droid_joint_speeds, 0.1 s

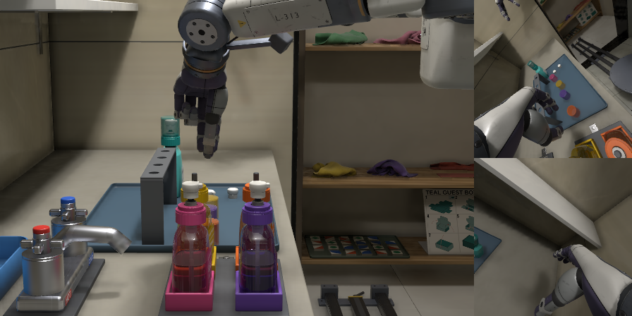R joints 82 50 -49 106 -115 100 -137, 568 -258 394, 0 0 -100, 100 0 0, 96, tips 15 -12 123, 21 106 124, 4 106 125, -13 107 122, -28 104 102. L joints 92 82 -100 96 125 -63 -75, 473 396 179, 7 0 -100, -24 97 -2, 31, tips 15 -24 124, 24 -69 126, 6 -70 126, -10 -40 66, -21 -39 59. Torso joints 721. Base. Camera 244 1483 377, 16 -97 -19, -99 -17 0

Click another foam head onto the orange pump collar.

[0.05, 0.00, -0.01, -0.02, 0.03, 0.02, -0.01, 0.00, 0.000, 0.000, 0.000, 0.000, 0.000, 0.000, 0.000, 0.000, 0.000, 0.000, 0.000, 0.000, 0.000, 0.000, 0.000, 0.30, -0.29, -0.52, 0.50, -0.36, 0.69, 0.87, 0.68, 0.000, 0.000, 0.000, 0.000, 0.000, 0.000, 0.000, 0.000, 0.000, 0.000, 0.000, 0.000, 0.000, 0.000, 0.000, -0.016, 0.000, 0.000, 0.00]
